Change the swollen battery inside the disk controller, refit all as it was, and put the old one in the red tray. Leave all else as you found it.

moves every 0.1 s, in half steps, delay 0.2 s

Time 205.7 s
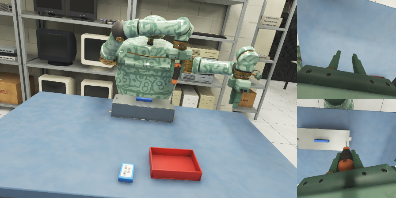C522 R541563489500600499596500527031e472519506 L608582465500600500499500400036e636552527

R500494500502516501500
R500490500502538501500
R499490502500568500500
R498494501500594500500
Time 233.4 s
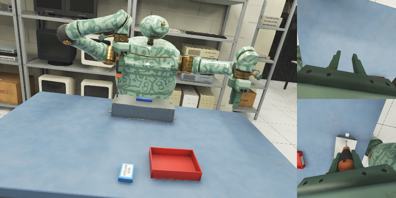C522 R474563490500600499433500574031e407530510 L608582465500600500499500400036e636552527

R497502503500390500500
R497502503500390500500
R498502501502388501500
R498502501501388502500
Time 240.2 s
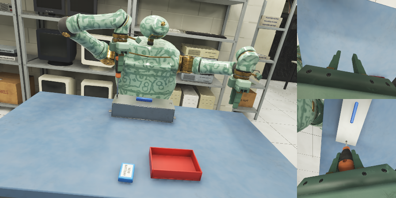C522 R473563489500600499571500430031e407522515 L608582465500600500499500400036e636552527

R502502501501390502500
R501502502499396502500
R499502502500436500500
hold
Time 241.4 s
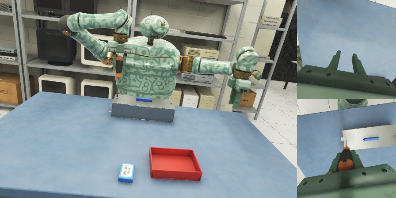C522 R474563489500600500600500505031e408521515 L608582465500600500499500400036e636552527

R498498501500606500500
R497500503500610500500
R497498503500610500500
R497498503500608500500
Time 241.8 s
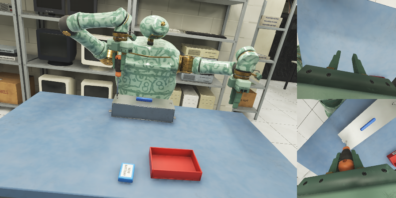C522 R473562489500600500571500430031e407522515 L608582465500600500499500400036e636552527

R499498504501608498500
R501500504501610498500
R501500504500610500500
R501498504500610500500
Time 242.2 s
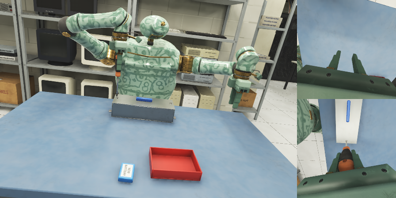C522 R473562490500600500507500400031e407523514 L608582465500600500499500400036e636552527

R501498504500610500500
R501500504500610500500
R501498502500608500500e501502498
R501498502501608498500
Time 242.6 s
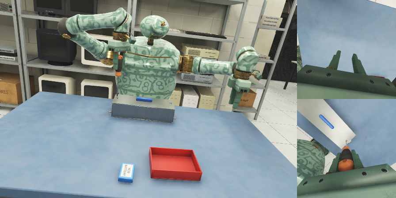C522 R473562490500600500430500429031e407525513 L608582465500600500499500400036e636552527

R503498503501608498500
R504500501500610500500
R504500501500610500500
R502498501500608500500
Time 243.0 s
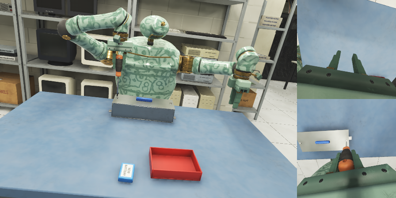C522 R474562490500600500401500514031e407526512 L608582465500600500499500400036e636552527

R502498501502608499500
R502498499501610498500
R501498498500610500500
R500500500500602500500
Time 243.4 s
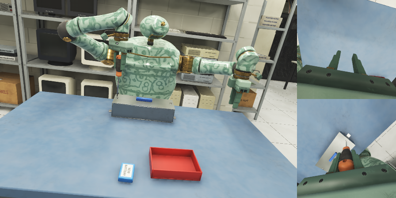C522 R474562490500600500444500583031e408529510 L608582465500600500499500400036e636552527

R500506500500562500500
R500512500500514500500
R499508502500458500500
R499502504500412500500
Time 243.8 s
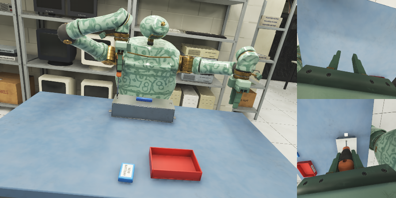C522 R474563490500600500488500599032e408531509 L608582465500600500499500400036e636552527

R499502504500392500500
R499502504499388502500
R499502504499388502500
R497502503502388501500
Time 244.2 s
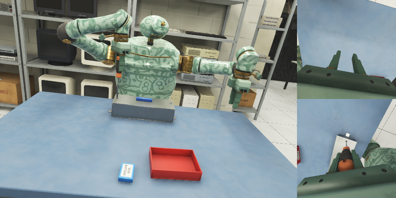C522 R474563490500600500432500573031e407528510 L608582465500600500499500400036e636552527

R497502503502390501500
R497502503502390501500
R497502503500388500500
R496502501502388501500
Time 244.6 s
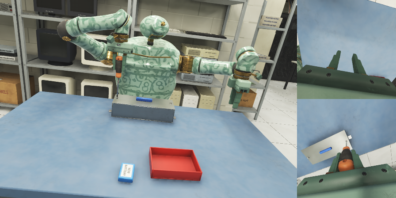C522 R474563490500600500400500498031e407526512 L608582465500600500499500400036e636552527

R498502501502388501500
R498502501501390502500
R498502501499390502500
R498502499501388502500
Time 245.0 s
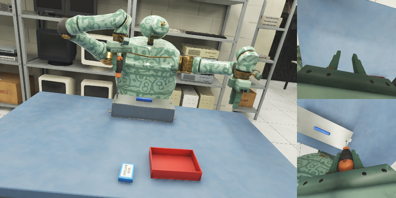C522 R473563490500600500442500418031e407524514 L608582465500600500499500400036e636552527

R498502499501388502500
R500502500501388502500
R500502500499388502500
R500502500499388502500
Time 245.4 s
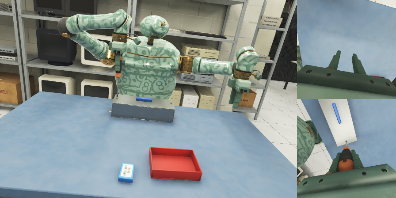C522 R473563489500600500522500402031e407523515 L608582465500600500499500400036e636552527

R500502500502388501500
R500502500501390502500
R502502501499390502500
R502502501499396502500
